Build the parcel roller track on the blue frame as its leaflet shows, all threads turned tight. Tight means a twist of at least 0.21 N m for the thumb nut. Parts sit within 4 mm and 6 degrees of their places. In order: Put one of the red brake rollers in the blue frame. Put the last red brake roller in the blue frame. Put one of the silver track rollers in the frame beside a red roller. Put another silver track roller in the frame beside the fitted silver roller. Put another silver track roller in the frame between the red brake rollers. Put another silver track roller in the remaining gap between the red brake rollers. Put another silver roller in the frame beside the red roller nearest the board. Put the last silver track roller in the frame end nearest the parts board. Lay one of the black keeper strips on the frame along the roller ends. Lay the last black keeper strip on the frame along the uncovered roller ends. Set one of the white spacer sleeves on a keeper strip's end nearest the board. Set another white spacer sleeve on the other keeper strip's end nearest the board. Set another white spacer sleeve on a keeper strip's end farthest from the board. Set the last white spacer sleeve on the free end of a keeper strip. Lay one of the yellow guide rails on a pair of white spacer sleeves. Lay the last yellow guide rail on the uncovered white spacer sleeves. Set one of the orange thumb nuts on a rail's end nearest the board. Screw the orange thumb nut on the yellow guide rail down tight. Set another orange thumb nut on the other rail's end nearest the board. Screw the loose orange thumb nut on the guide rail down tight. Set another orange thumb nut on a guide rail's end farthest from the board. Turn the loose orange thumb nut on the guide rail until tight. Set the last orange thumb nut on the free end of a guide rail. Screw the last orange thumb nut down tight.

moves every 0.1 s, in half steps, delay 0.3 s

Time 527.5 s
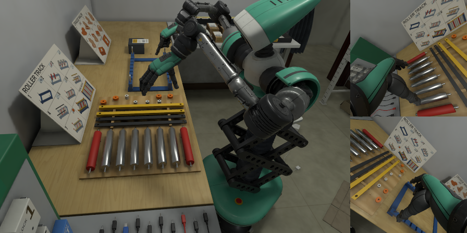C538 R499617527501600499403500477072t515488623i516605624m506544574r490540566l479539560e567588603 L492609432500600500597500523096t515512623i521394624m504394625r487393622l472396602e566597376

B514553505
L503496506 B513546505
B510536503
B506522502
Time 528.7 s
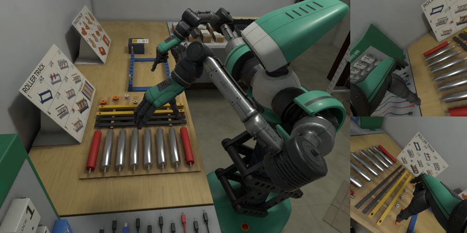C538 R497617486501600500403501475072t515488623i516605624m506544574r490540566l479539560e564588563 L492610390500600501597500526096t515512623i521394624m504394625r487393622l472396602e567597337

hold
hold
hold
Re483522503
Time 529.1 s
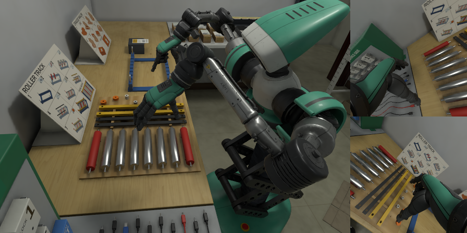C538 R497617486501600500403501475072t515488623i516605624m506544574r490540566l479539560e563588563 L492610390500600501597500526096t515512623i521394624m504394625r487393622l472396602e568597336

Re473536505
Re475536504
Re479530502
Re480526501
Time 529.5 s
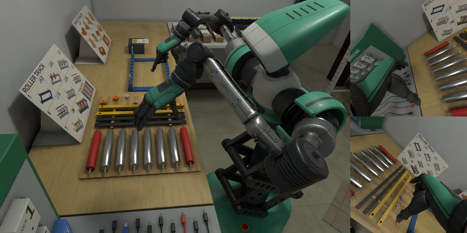C538 R497617485501600500403501475072t515488623i516605624m506544574r490540566l479539560e562590563 L492610390500600501597500526096t515512623i521394624m504394625r487393622l472396602e568597336

Re484520499
Re487518499
Re487518499
hold
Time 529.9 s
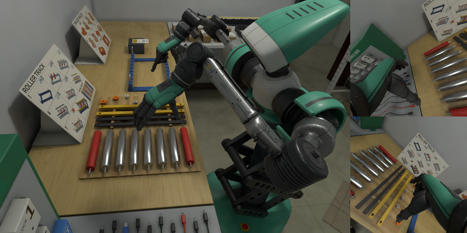C538 R497617486500600500403501475072t515488623i516605624m506544574r490540566l479539560e557597564 L492610390500600501597500526096t515512623i521394624m504394625r487393622l472396602e568597336

Re490512499
Re487518499
hold
Re490512499
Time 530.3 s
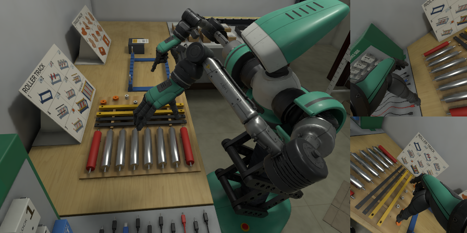C538 R497617486500600500403500475072t515488623i516605624m506544574r490540566l479539560e555600564 L492610390500600501597500526096t515512623i521394624m504394625r487393622l472396602e567597336

hold
Re490512499
hold
Re490514499
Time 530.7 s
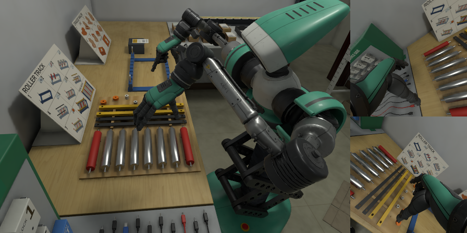C538 R497617486501600500403501475072t515488623i516605624m506544574r490540566l479539560e552603563 L492610390500600501597500526096t515512623i521394624m504394625r487393622l472396602e568597336

hold
Re490512499
hold
hold
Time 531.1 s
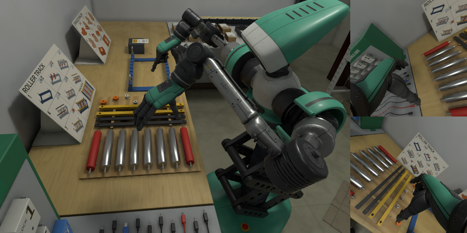C538 R497617486500600500403500475072t515488623i516605624m506544574r490540566l479539560e551605563 L492610390500600501597500526096t515512623i521394624m504394625r487393622l472396602e567597336

hold
hold
Rt500501500i500499500 L514498485500502500500
R500498500t500506502i499494502 L527496471
Rt500511501i499489501 L543494458500504500500
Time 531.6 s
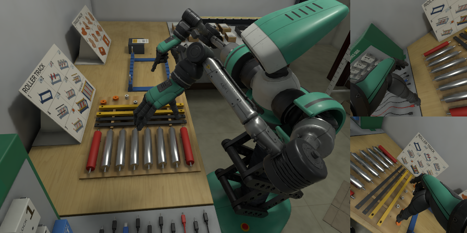C538 R497617486500600500403500475072t515488623i516605624m506544574r490540566l479539560e550607562 L492610390500600501597500526096t515512623i521394624m504394625r487393622l472396602e567597337

Rt500515501i500485501 L552492448500506500500e557510460
Rt500512500i500488500 L560490436500506500500e572512456
Rt500510500i500490500 L570490429499506499500e582512457
Rt500511500i500488500 L576490423499508499500
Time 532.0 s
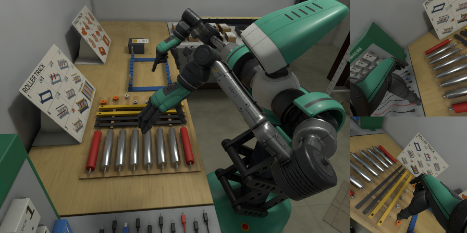C538 R497617486500600500403500475064t515493624i515600625m506544574r490540566l479539560e550606562 L497609384500600501597500524096t515512623i521394624m504394625r487393622l472396602e573599332

Rt500513500i500488500 L577488421501508499500
Rt500511500i500489500 L576488420501508499500
Rt500509500i500495500 L574488421499508499500
Rt500501500i500496500 L572490427499508499500
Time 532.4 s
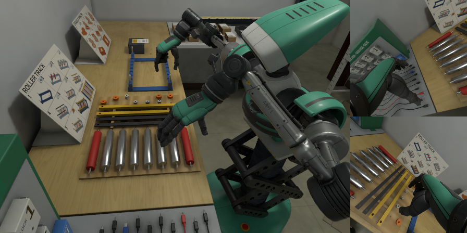C538 R497617486500600500403501475041t515508625i515584626m506544574r490540566l479539560e550606563 L512607369499600500598501519096t515512623i521394624m504394625r487393622l472396602e590602323

Rt501515497i502482496m500500498r500501498l500501498 L566490433499506499500
Rt500502500i500498500m501500500r500501500l501500500 L556492443499506499500
Rt501510498i501491498m500500499r500500499l500500499 L544494453
Rt499495501i499508502m500500501r500500501l500500501 L532494467501502499500
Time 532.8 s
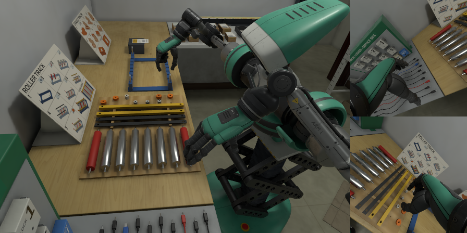C538 R497617486500600500403500475025t515519625i515574626m506544574r490540566l479539560e550606563 L528605352499600500599500513096t515512623i521394624m504394625r487393622l472396602e611606318

Ri499505501 L521496478501502499500
L511498488
hold
hold
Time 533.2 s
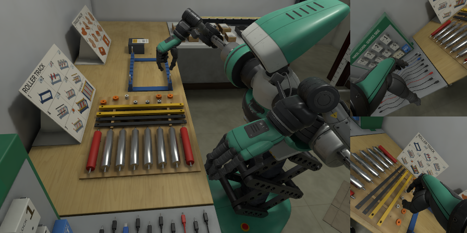C538 R497617486500600500403500475013t516527623i516566624m506543573r490540565l479539559e550606563 L538603342500600500600500510096t515512623i521394624m504394625r487393622l472396602e622609319

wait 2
R500500503
R500500506499502499500
R500500508499506499500
R497500511499508499500
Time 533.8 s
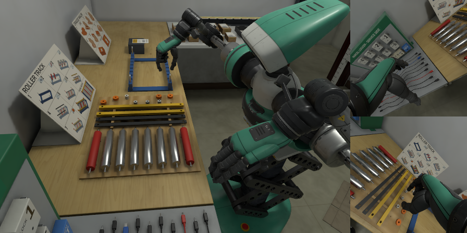C538 R497617486500600500403500475021t515522624i515572626m506543574r490540566l478539560e550606562 L539603340500600500600500509096t515512623i521394624m504394625r487393622l472396602e624609319

R496500516497508500500
R498500520497510500500
R498502523497512497500 L501498501
R497502527497514497500
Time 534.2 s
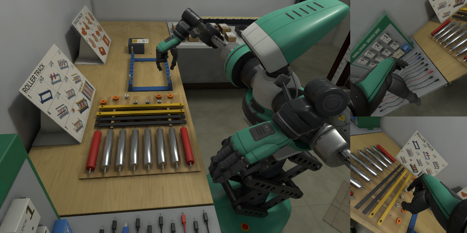C538 R496617487501600499402501478021t515521624i515572626m506543574r490540566l478539560e551606563 L539603340500600500600500509096t515512623i521394624m504394625r487393622l472396602e624609319

R495504528494516497500
R497504530491516497500
R498506531491516497500
R498508531490518496500
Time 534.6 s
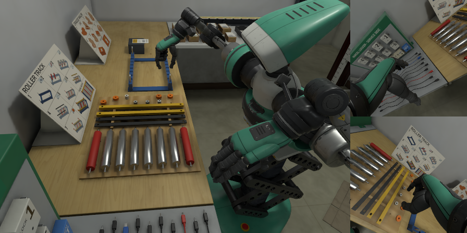C538 R496617492502600497401502487021t515521624i515572626m506543574r490540566l478539560e554608565 L539603341500600500600500509096t515512623i521394624m504394625r487393622l472396602e624609319

R498510531489520495500
R498510528489518495500e523516508
R498512526486518495500e521518509
R498516523484518493500e509540503 Le504496498
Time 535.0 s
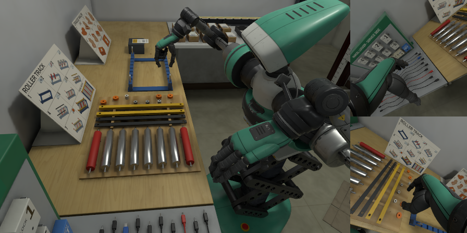C538 R495619498504599489400503499021t515521624i515572626m506543574r490540566l478539560e559611567 L539603341500600500600500509096t515512623i521394624m504394625r487393622l472396602e624609319

R498518517481516493500e504550498
R497524511477516492500e498560496
R496532502473516488500e494568495
R494532489471514487500e488562489
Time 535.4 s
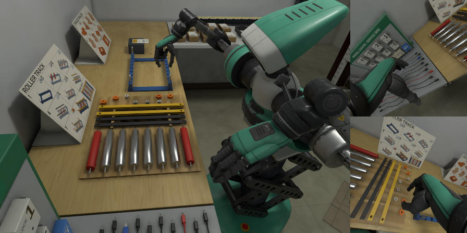C538 R495621503505598479401508512021t515521624i515572626m506543574r490540566l478539560e563615568 L539603341500600500600500509096t515512623i521394624m504394625r487393622l472396602e624609319

R495524479474508489500e485550486
R498518470479504491500e480546484
R497518459479502491500e473546480
R496512449479500491500e468542475
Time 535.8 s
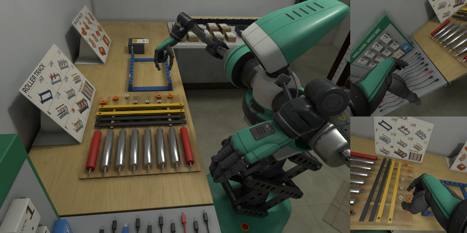C538 R494626503509592462404518520021t515521624i515572626m506543574r490540566l478539560e563626567 L539603341500600500600500509096t515512623i521394624m504394625r487393622l472396602e624609319

R498510441479496491500e461540469
R501504429483492492500e452532466
R503500421484488493500e447528460
R507494413487486493500e442522456
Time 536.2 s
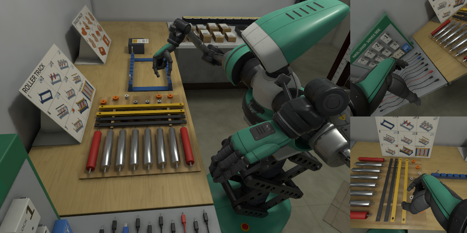C538 R494630494515584447405528517021t515522624i515572626m506543574r490540566l478539560e557636563 L539603341500600500600500509096t515512623i521394624m504394625r487393622l472396602e624608319

R513488410489486495500e441512452
R519484408493484496500e439502451
R526482406497482497500e438492449
R530482407500482500500e439482448
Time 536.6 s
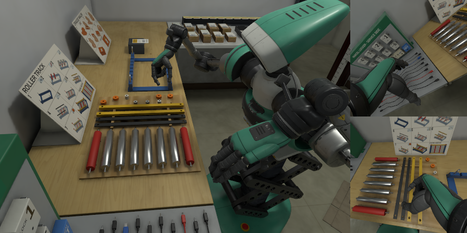C538 R495629477524576440406534506021t515521624i515572626m506543574r490540566l478539560e546642555 L539603341500600500600500509096t515512623i521394624m504394625r487393622l472396602e624608319

R534482408503482503500e443474449
R537482414507482504500e446464449
R542484421510482507500e449456449
R543490428513484510500e455452452
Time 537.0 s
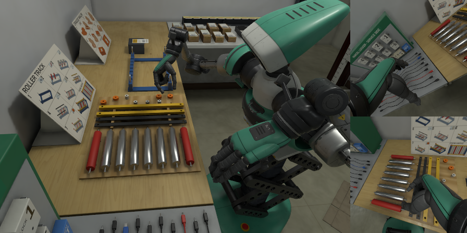C538 R500626457533575442407536494021t515521624i515572626m506543574r490540566l478539560e532640544 L539603341500600500600500509096t515512623i521394624m504394625r487393622l472396602e624608319

R543494434516486509500e460448452
R541496442517488511500e468442453
R540500452519490512500e473440458
R536504459519494515500e479438461
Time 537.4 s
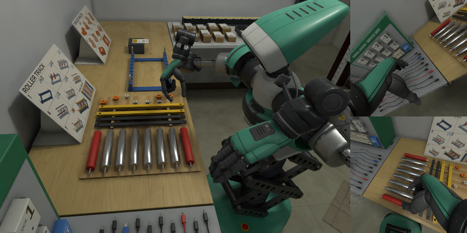C538 R509624440536581453407532485021t515522624i515572626m506543574r490540566l478539560e521631533 L539603341500600500600500509096t515512623i521394624m504394625r487393622l472396602e624609319

R530508465519496515500e485438464
R525510471519496515500e491436466
R519510480519498515500e495438470
R515510484517500516500e498444470
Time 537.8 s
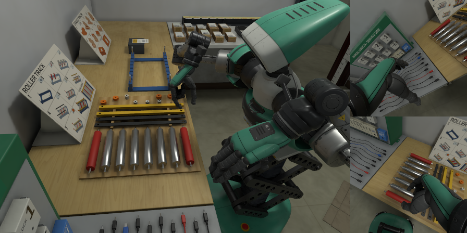C538 R517624429530590468405526482021t515521624i515572626m506543574r490540566l478539560e515618523 L539603341500600500600500509096t515512623i521394624m504394625r487393622l472396602e624608319

R511510488517500516500e501448473
R505510494516502515500e505450474
R503510497515504514500e506454479
R501508499513502512500e507460484
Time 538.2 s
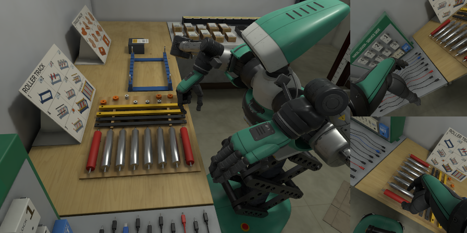C538 R521627425519596482403517484021t515521624i515572626m506543574r490540566l478539560e513605516 L539603341500600500600500509096t515512623i521394624m504394625r487393622l472396602e624608319

R497506500510502512500e508464486
R496506502509504511500 L500500500
R497504503509504508500e505478489
R497500503507502507500
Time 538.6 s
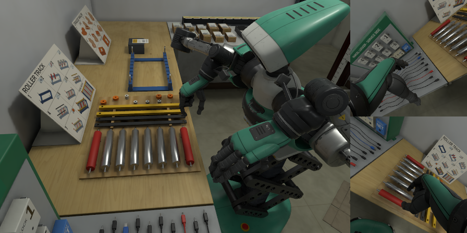C538 R521629424509599493401508487021t515521624i515572626m506543574r490540566l478539560e515595511 L539603341500600500600500509096t515512623i521394624m504394625r487393622l472396602e625608319

R499500501e507482496
R500502500503500503500
hold
hold
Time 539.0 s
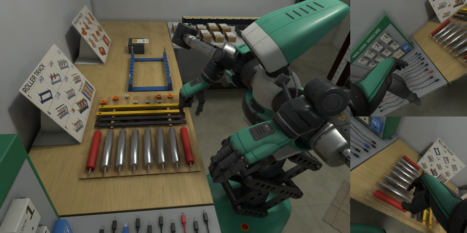C538 R520630425501600499400501490021t515521624i515572626m506543574r490540566l478539560e516590509 L539603340500600500600500509096t515512623i521394624m504394625r487393622l472396602e624608319

hold
hold
R501516501e503494503
R501534501e504490507
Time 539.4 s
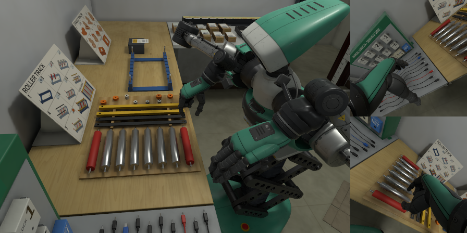C538 R519630425500600500400500490021t515521624i515572626m506543574r490540566l478539560e516588508 L539603340500600500600500509096t515512623i521394624m504394625r487393622l472396602e625608319

R500550500499500501500e501498501
R500562500
R500572500
R501576501
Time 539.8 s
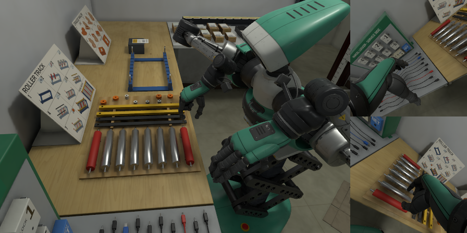C538 R520635425500600500400500490021t515521624i515572626m506543574r490540566l478539560e517587509 L539603340500600500600500509096t515512623i521394624m504394625r487393622l472396602e625608319

R501566501500502500500
R501554499
R501540499e494512495
R501526501
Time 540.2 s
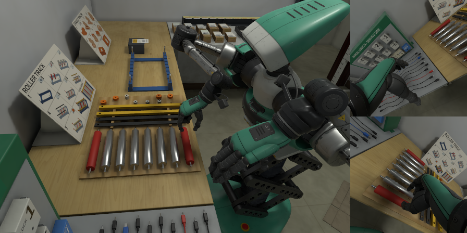C538 R519651426500600500400500490021t515521624i515572626m506543574r490540566l478539560e515593508 L539603340500600500600500509096t515512623i521394624m504394625r487393622l472396602e625608319

R501514501
R500502500
hold
hold
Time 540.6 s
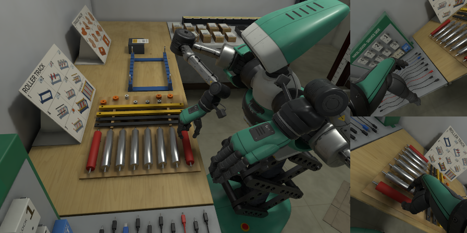C538 R519659425500600500400500491021t515521624i515572626m506543574r490540566l478539560e513596506 L539603340500600500600500509096t515512623i521394624m504394625r487393622l472396602e624609319

hold
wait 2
R499514501
R499528501
R500538503
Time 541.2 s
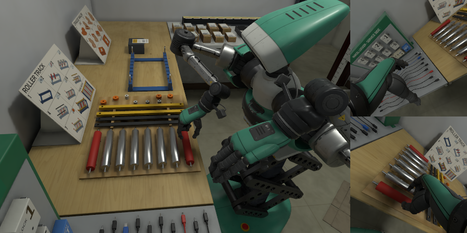C538 R519659425500600500400500491021t515521624i515572626m506543574r490540566l478539560e513597506 L539603340500600500600500509096t515512623i521394624m504394625r487393622l472396602e624609319

R500540503
R500534500
R500524500
R501512501
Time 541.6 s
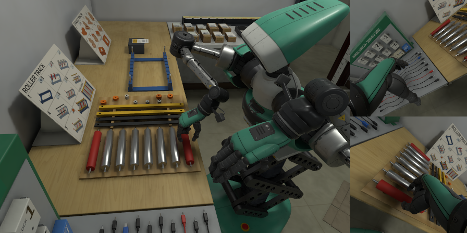C538 R519664426500600500400500491021t515521624i515572626m506543574r490540566l478539560e513599506 L539603340500600500600500509096t515512623i521394624m504394625r487393622l472396602e624609319

hold
R500500500
hold
Rt500504500i500496500
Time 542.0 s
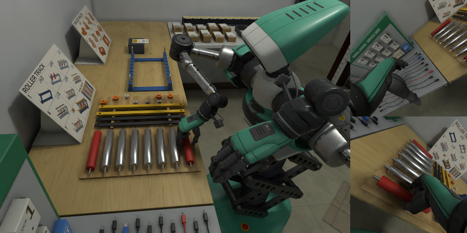C538 R519670426500600500400500491021t515521624i515572626m506543574r490540566l478539560e512602505 L539603340500600500600500509096t515512623i521394624m504394625r487393622l472396602e624609319

Rt500506500i500494500
Ri500494500
Rt500505500i500499500
Rt501507498i501490497m500500499r500500499l501500499
Rt501516496i502482495m500500497r500500497l501500497
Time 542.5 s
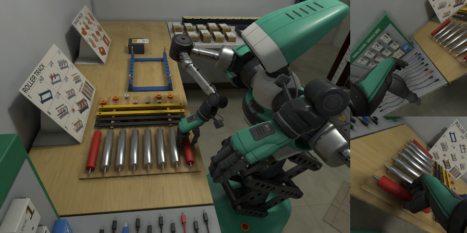C538 R519670426500600500400500491017t515525625i515569626m506543574r490540566l478539560e512602505 L539603340500600500600500509096t515512623i521394624m504394625r487393622l472396602e624609319

R500496500t502522493i504475492
R501480501t502522493m500500497r500500497e503484506
R501460501t502524492m500500497r500500497l500500498e506474508
R500440500m500500497l501500498e507468513
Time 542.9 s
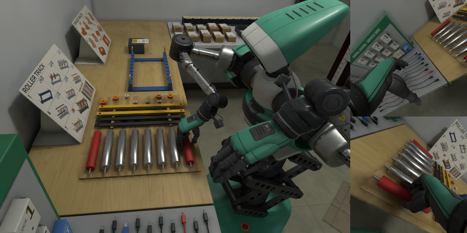C538 R519670426500600500400500491015t515526624i515568625m506544572r490540564l479539558e512602505 L539603340500600500600500509096t515512623i521394624m504394625r487393622l472396602e624609319

R497426503m500500497r500500497l501501498
R486412512500504500500t503523493i502476492m500500497r500500497l500501498
R474408525500510500500
R453422544500516500500m500500497r500501497l500500498
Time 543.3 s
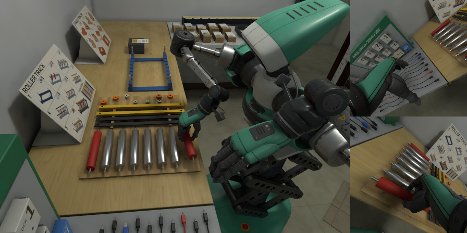C538 R519660426500600500400500491014t514527624i517567626m506544569r490540561l479540555e513598506 L539603340500600500600500509096t515512623i521394624m504394625r487393622l472396602e625608319

R434446561500522500500e522486567
R424472571500526500500m500501497l500501498
R422490577500526500500
R425498583501526501500t504523493r499501499
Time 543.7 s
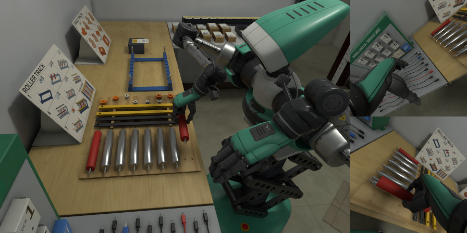C538 R512643433500600499400500500014t515527624i516567626m506544565r490541558l479540553e516592515 L539603340500600500600500509096t515512623i521394624m504394625r487393622l472396602e625608319

R433500588501526501500
R442500594501528501500e533512564
R448498599501526501500r500502499
R458498603501524501500
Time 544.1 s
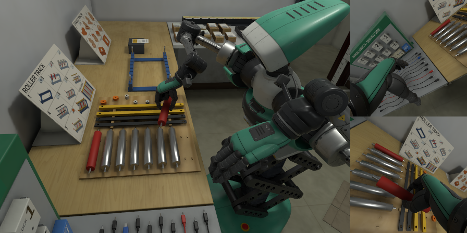C538 R495641450500600499402500519014t515527624i516567626m506545563r490541556l478541551e521594530 L539603340500600500600500509096t515512623i521394624m504394625r487393622l472396602e625608319

R466498606500524500500
R472498608500524500500
R478498608503524500500
R482498609503522500500e557522548
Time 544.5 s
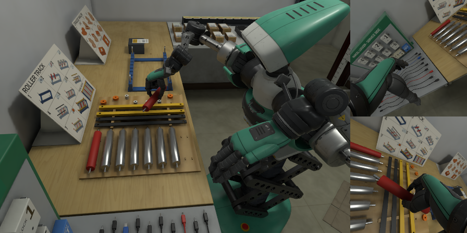C538 R485641472500600499407500538014t516527624i516567626m506545563r490543556l478542551e529599544 L539603340500600500600500509096t515512623i521394624m504394625r487393622l472396602e625608319

R485498609501522501500e558520546
R489498611501522501500
R493500612503524500500
R496498612500524500500
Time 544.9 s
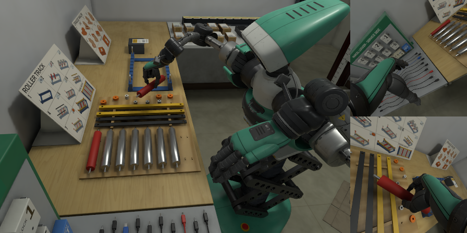C538 R480641495500600499415501553014t516526624i516567626m506545563r490543556l478542551e540604556 L539603340500600500600500509096t515512623i521394624m504394625r487393622l472396602e625608319

R499498612500526500500
R503498610503526500500t501523493
R509498610503526500500
R509498610501528501500
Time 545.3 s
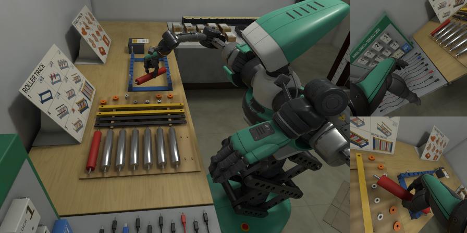C538 R478641519500600499426501567014t516526624i516567626m506545563r490543556l478542551e553610564 L539603341500600500600500509096t515512623i521394624m504394625r487393622l472396602e625608319

R509498610501530501500e538520509
R506498610501530499500e530518506
R500498610501528499500e521512504
R492498611501528501500e510506501
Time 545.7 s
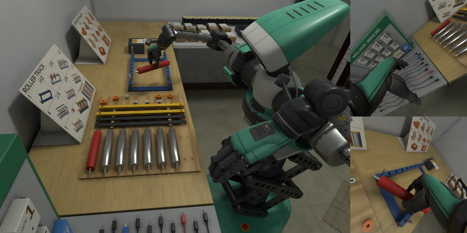C538 R480641543500600499441500581014t516526624i516567626m506545563r490543556l478542551e563615568 L539603341500600500600500509096t515512623i521394624m504394625r487393622l472396602e625608319

R488498609501528501500
R482500607501528499500
R476500607503528500500
R472508605501526501500
